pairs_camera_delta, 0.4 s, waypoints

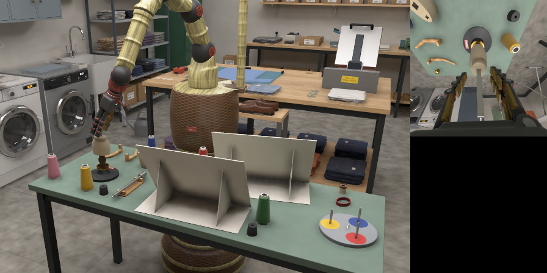R -462 -33 1718, -42 79 45, -36 31 -88, 62. Base. Camera 805, 1 -94 -35

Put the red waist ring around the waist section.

position x=+23 y=-42 z=-24 rotation rx=+0.1 ry=+0.0 rz=-0.1 | base forward=+0 left=+0 turn_left=+0.0
